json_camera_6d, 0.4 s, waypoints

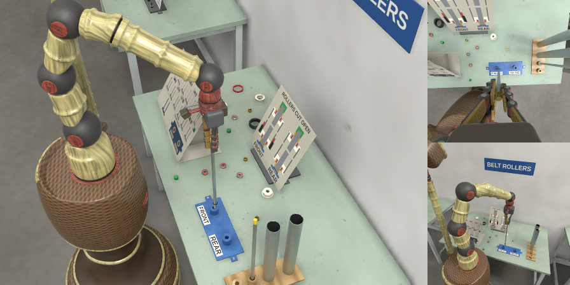R -2 8 1550, 4 68 73, 33 68 -65, 11. Base. Camera 1539, -3 -68 -73
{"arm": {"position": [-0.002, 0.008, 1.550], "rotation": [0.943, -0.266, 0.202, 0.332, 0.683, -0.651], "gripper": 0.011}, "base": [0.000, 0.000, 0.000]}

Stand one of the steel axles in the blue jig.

{"arm": {"position": [-0.008, 0.008, 1.573], "rotation": [0.943, -0.266, 0.201, 0.332, 0.683, -0.651], "gripper": 0.000}, "base": [0.000, 0.000, 0.000]}
